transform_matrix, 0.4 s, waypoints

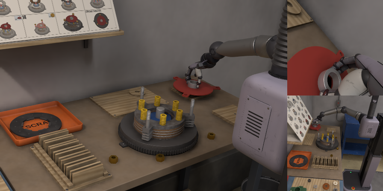R 675 -356 54, 0 1 -100, 100 -5 0, 39, tips 12 13 105, 21 64 105, 5 65 105, -8 35 47. Base. Camera -393 772 676, 71 -57 -41, -60 -80 8
matrix: 0.051 0.999 0.003 0.675 0.999 -0.051 0.006 -0.356 0.007 0.003 -1.000 0.054; gripper: 0.039; thumb: 0.012 0.013 0.105; index: 0.021 0.064 0.105; middle: 0.005 0.065 0.105; ring: -0.008 0.035 0.047
base: 0.000 0.000 0.000

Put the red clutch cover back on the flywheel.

matrix: 0.052 0.999 0.009 0.665 0.999 -0.052 0.002 -0.336 0.002 0.009 -1.000 0.144; gripper: 0.024; thumb: 0.016 0.052 0.090; index: 0.018 0.044 0.100; middle: 0.004 0.045 0.098
base: 0.000 0.000 0.001
